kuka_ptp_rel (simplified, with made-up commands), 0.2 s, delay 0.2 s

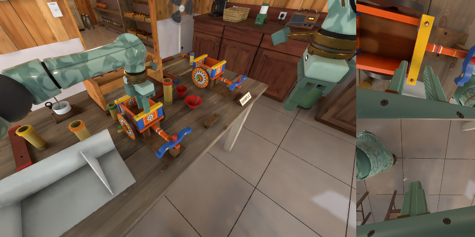R joints 128 57 -98 112 153 -123 39, 433 -268 329, 1 -1 -100, 87 -50 1, 0. L joints 98 22 -87 72 126 -113 43, 585 132 188, 0 0 -100, -70 -72 0, 30. Torso joints 291. Base. Head 0 45. Camera 167 0 549, 71 0 -71, 0 -100 0

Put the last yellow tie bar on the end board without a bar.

L: PTP_REL {A1 2.37, A2 -0.31, A3 -0.08, A4 -0.83, A5 3.02, A6 -2.23, A7 0.88}
L: GRIP(59.8)
